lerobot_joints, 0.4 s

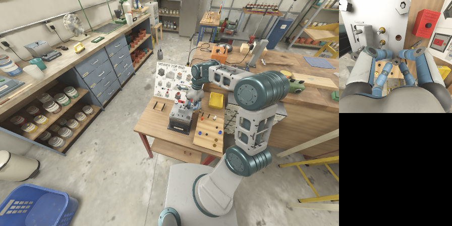R joints 38 -70 20 96 0 63 80, 529 106 174, 0 0 -100, 66 -75 0, 31, tips 0 -24 157, 25 0 157, 0 25 158, -25 0 157. Torso joints 580. Base. Camera 13 175 748, 60 10 -80, 16 -99 0
{"j1.pos": 37.9, "j2.pos": -69.5, "j3.pos": 20.0, "j4.pos": 96.4, "j5.pos": 0.1, "j6.pos": 63.5, "j7.pos": 80.2, "grip.pos": 19, "thumb_x.pos": 0.0, "thumb_y.pos": -24.4, "thumb_z.pos": 157.2, "index_x.pos": 24.8, "index_y.pos": 0.0, "index_z.pos": 157.2, "middle_x.pos": 0.0, "middle_y.pos": 25.2, "middle_z.pos": 157.9, "ring_x.pos": -24.7, "ring_y.pos": 0.0, "ring_z.pos": 157.2, "t1.pos": 580.0, "forward.pos": 0.0, "left.pos": 0.0, "turn_left.pos": 0.0}

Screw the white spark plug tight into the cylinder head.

{"j1.pos": 38.3, "j2.pos": -68.3, "j3.pos": 17.7, "j4.pos": 94.6, "j5.pos": 0.0, "j6.pos": 67.4, "j7.pos": 72.8, "grip.pos": 19, "thumb_x.pos": 0.0, "thumb_y.pos": -24.0, "thumb_z.pos": 157.0, "index_x.pos": 24.7, "index_y.pos": 0.0, "index_z.pos": 157.4, "middle_x.pos": 0.0, "middle_y.pos": 25.0, "middle_z.pos": 157.9, "ring_x.pos": -24.3, "ring_y.pos": 0.0, "ring_z.pos": 157.1, "t1.pos": 580.0, "forward.pos": 0.0, "left.pos": 0.0, "turn_left.pos": 0.0}
